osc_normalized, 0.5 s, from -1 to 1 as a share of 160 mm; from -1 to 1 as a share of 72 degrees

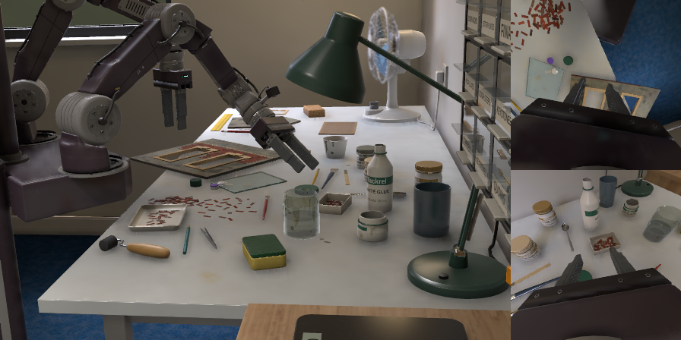R 519 -347 83, 20 -76 -61, -92 -36 15, 62. L 394 30 149, 0 1 -100, -8 100 1, 46. Camera -511 -1544 501, 57 78 -26, 80 -60 -4

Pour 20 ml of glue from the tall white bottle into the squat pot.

[0.288, -0.588, 0.069, -0.226, -0.150, -0.137, -0.12, -0.040, -0.518, -0.407, 0.002, -0.003, 0.078, 0.16]
